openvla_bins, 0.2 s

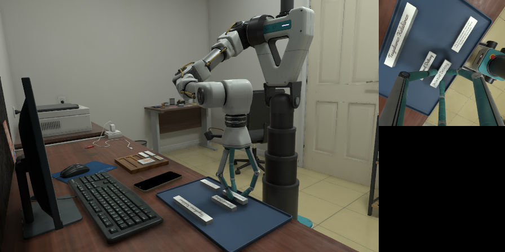R 137 198 710, 4 98 18, 83 -14 55, 25, tips 0 -19 199, 16 10 199, -16 10 199. Base. Camera 355, -5 -98 -18

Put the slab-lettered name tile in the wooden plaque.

117 110 136 129 128 126 15 128 128 128 128 128 128 128 128 128 128 128 128
